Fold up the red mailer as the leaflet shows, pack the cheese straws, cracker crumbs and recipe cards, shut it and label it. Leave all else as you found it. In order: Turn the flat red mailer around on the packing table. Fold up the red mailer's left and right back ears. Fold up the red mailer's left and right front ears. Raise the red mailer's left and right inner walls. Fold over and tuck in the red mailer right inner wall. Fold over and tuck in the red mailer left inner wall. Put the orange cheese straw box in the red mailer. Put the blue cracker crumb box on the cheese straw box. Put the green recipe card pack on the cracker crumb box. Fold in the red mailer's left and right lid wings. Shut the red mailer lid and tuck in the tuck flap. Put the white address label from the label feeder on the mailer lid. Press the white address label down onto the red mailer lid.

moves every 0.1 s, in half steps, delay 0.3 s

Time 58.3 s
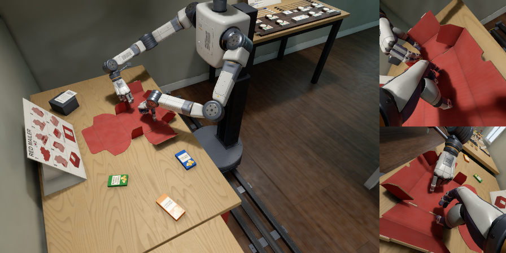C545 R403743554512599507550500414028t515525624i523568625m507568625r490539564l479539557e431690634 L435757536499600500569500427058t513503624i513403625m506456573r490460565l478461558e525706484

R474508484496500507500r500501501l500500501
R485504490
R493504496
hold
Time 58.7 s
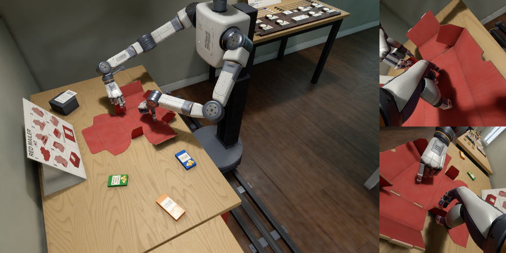C545 R392744547504600502551500414028t515525624i524568625m506569625r490540565l478539559e430686623 L435757536499600500569500427058t513503624i513403625m506456573r490460565l478461558e525706484

hold
hold
hold
R495506497
hold
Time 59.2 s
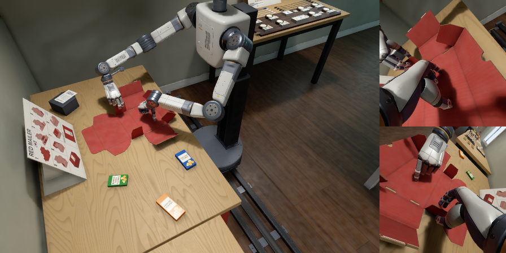C545 R391745546502600501551500414028t515525624i524568625m506569625r490540566l478539560e430686621 L435757536499600500569500427058t513503624i513403625m506456573r490460565l478461558e525706484

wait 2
Rt500504500i500496500m500496500
Rt500505500
Ri500496500m500495500
Rt500504500i500496500m500495500
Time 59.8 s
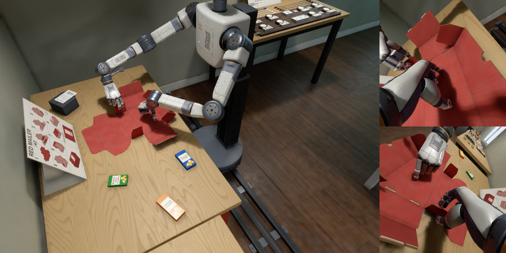C545 R390745546502600501551500414028t515525624i524568625m506569625r490540566l478539560e430686620 L435757536499600500569500427058t513503624i513403625m506456573r490460565l478461558e525706484

Rt500504500i500496500m500495500
Ri500496500m500495500
Rt500504500i500496500m500495500
Rt500504500i500496500m500495500
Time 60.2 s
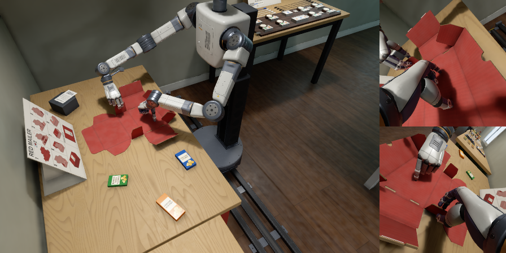C545 R390745546502600501551500414018t515530624i524563625m506563625r490540566l478539560e430686620 L435757536499600500569500427058t513503624i513403625m506456573r490460565l478461558e525706484

Rt500504500i500496500m500495500
Rt500504500i500495500m500495500
Rt500504500i500495500m500495500
Rt500501500i500495500m500499500
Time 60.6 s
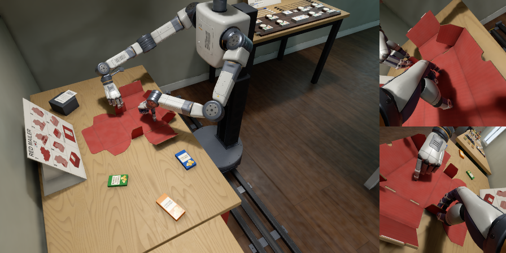C545 R390745546502600501551500414007t515535624i524558625m506557625r490540566l478539560e430686620 L435757536499600500569500427058t513503624i513403625m506456573r490460565l478461558e525706484

Rt500505498i499499499m500497498
Rt502516494i498495497m499493496r500500498l501501498
Rt503526489i497491495m499488493r500500497
Rt503527488i497489495m498487493l501501497
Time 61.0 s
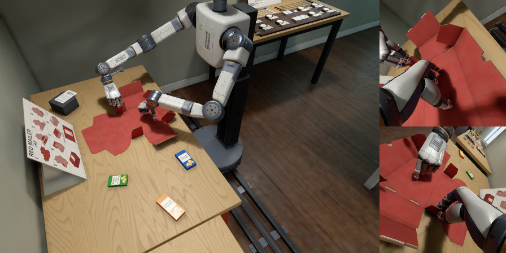C545 R390745546502600501551500414001t515537625i524553626m507553626r490540566l478539560e430686620 L435757536499600500569500427058t513503624i513403625m506456573r490460565l478461558e525706484

Ri497489495m498486492r500500497
R503498499499500502500i497488495r500500497l501500498
R506494497498502504500r500500497l500500498
R514492503496502507500r500500497l500500498
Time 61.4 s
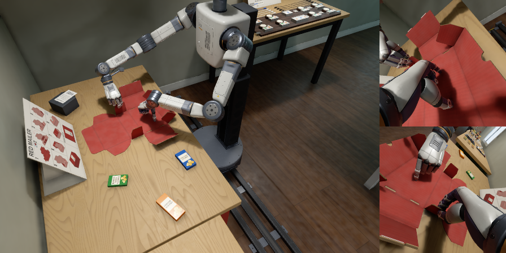C545 R390745546502600501551500414000t515540624i523552624m506553625r490540564l479540557e430686620 L435757536499600500569500427058t513503624i513403625m506456573r490460565l478461558e525706484

R520490508495500509500e496512556
R524492515494500508500r500501497l500501498
R529494517494500508500
R532496521493500510500
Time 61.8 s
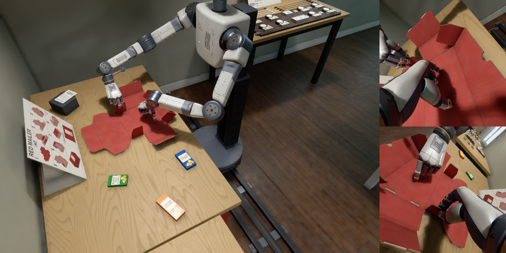C545 R392744546499600500551500414000t514540624i522552625m506553625r490540560l479540555e430687625 L435757536499600500569500427058t513503624i514404625m506456573r490460565l478461558e525706484

R535498520493500510500r500501498l500501498
R536502521492500512500
R537508519494500511500
R537514519494500511500m499488493r499501499
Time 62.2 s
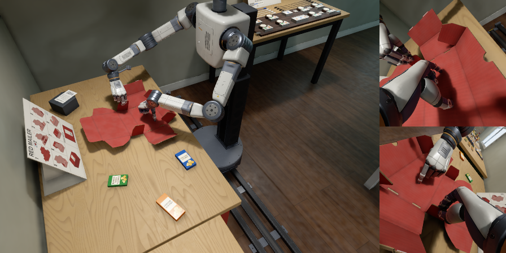C545 R397743550492600495551500414000t514540624i522553625m506552625r490541558l479541553e431690637 L436757537499600500568501427058t514503624i516403625m506456573r490460565l478461558e525706484

R536522521494498511500
R536530521494498508500
R534538522495500509500
R528544519496500507500
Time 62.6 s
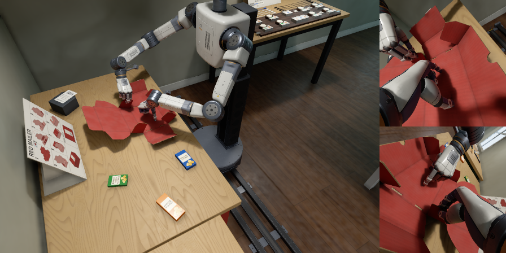C545 R403743553482598490550500414000t513540624i522553625m505551624r490542556l478542551e433693649 L436757537500600500568500427059t515503624i516403625m506456573r490460565l478461558e525706484

R522548518496500507500
R511550513498500504500
R503550508502500501500
R495548504
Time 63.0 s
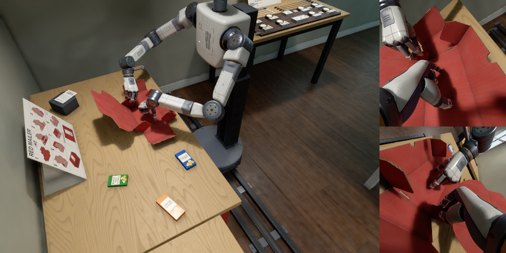C545 R409745556474595484551500414000t512541623i522554625m502551624r490542556l478542551e437696658 L436757537500600500568500427058t514503624i516402625m506456573r490460565l478461558e525706484

R490544502
R486540502
hold
hold
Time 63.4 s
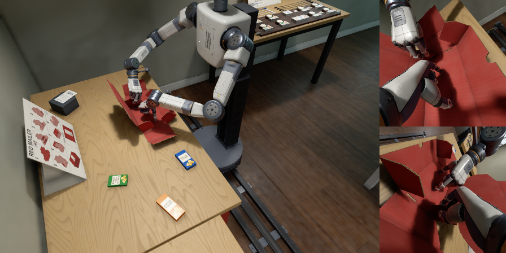C545 R412748558471594482551499414000t515542623i522555626m502551624r490542556l478542551e439698661 L436757537500600499568500427058t514502624i515402625m506456573r490460565l478461558e525706484

hold
R484522510510510489500
R486518518516516479500
R487520516512514481500
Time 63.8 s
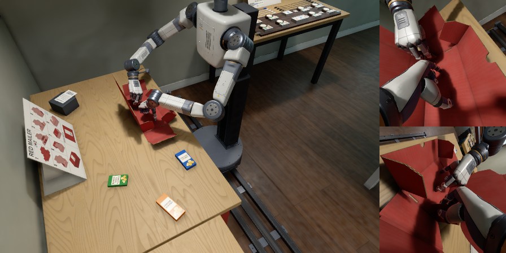C545 R413750558471594482551499414000t517543622i523557626m502551624r490542556l478542551e440698661 L436757537500600499568500427058t514502624i515401625m506456573r490460565l478461558e525706484

R491524509
R493526505
R491526504503502499500
hold
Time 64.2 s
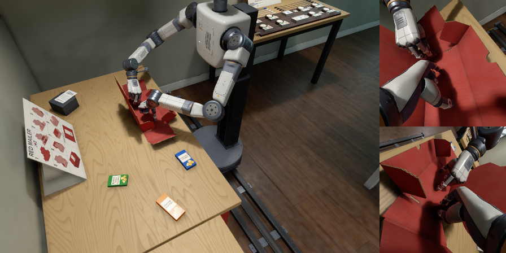C545 R413750560479597488545499411000t516543623i522555626m502553624r490542556l478542551e439698660 L436757537500600500568500427058t514502624i516402625m506456573r490460565l478461558e525706484

hold
hold
Rt503523489i498486494m503486494r500501500 L501500494t501500501i500502501
L503472490502498501500t501504500i500498500m500500501r500500501l501500501
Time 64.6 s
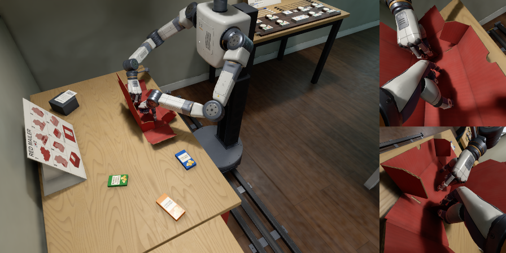C545 R413751560479597488545499411000t516543623i522555626m501553624r490542556l478542551e439698661 L436757537500600500568500427058t514502624i515402625m506456573r490460565l478461558e525706484

L507436486505498507500t501509499i500494499
L521412482508500515500t500509499i500492498m500500501r500500501
L538418475509502525500r500500501
L550438469511504531500
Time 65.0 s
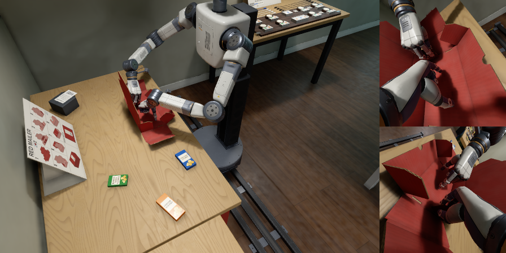C545 R412752560479597488545499410000t516542623i522555626m501552624r490543556l478542551e439698661 L437753535499600500569501428060t515504624i515401625m506456573r490460565l479461559e526705483

L554456465512504533500
L553466467512504533500
L544474471512504529500
L534480477510504521500
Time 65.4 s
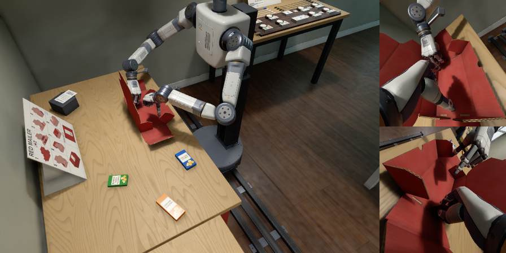C545 R412752560479597488544499410000t516542623i522555626m501552624r490543556l478542551e439698661 L444738531482598507566518427071t515512623i515394623m506456574r490460566l479461559e538702474

L522488484506502514500
L514492489503502511500
hold
hold
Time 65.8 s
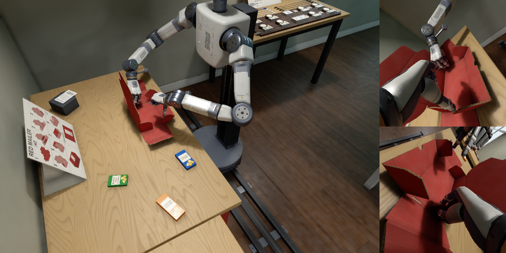C545 R412752560479597489544499410000t516542623i522555626m501552624r490543556l478542551e439698661 L452732525464592514559534427071t515512623i515394623m506456574r490460566l479461559e556698469

hold
hold
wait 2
L496504500
hold
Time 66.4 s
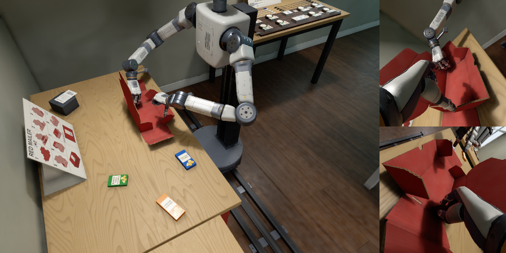C545 R412752560479597489544499410000t516542623i522555626m501552624r490543556l478542551e439698661 L454731525461591516558537427071t515512623i515394623m506456574r490460566l479461559e560696468

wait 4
Rt503524488m504487493
Lt514492502i501495498m500500505r500500501
Lt545465498i504483492m499492528r500501513l500501504
Lt560435482i508470481m497452550r496477546l497496526
Lt544413461i509472480m498407534r491427549l489465544
Lt505417453i507482485m499405503r492397515l484426529
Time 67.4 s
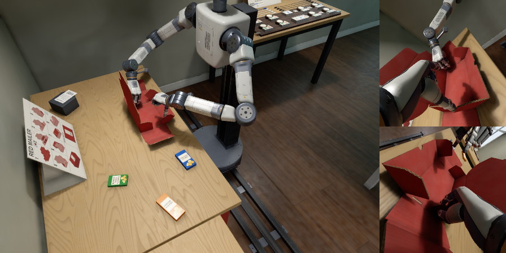C545 R412752560479597489544499410000t516542623i522555626m501552624r490543556l478542551e439698661 L453732525461591516558537427071t518511624i515393623m506456575r490460566l479461559e560697468

Lt482445467m500439481r496417485l485425503
Lt479474485i502495494m501479486l488455486
Lt488492497m501491491l497485489
Lt493496499m500494493r500498497l497493493
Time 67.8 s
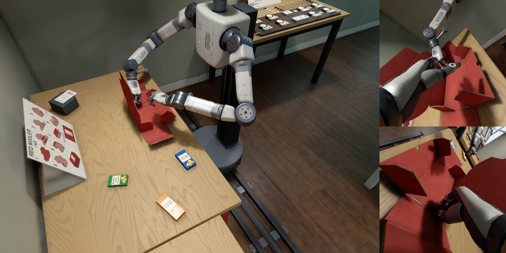C545 R412752560479597489544499410000t517542623i522555626m501552624r490543556l478542551e439698661 L453732525461591516558537427041t579424590i525362603m504373622r482395620l474427604e560697468

Lr500499499
L500502500502500501500m500498498l499496496
L509510491499498506500
L521522482497496514500t501500500
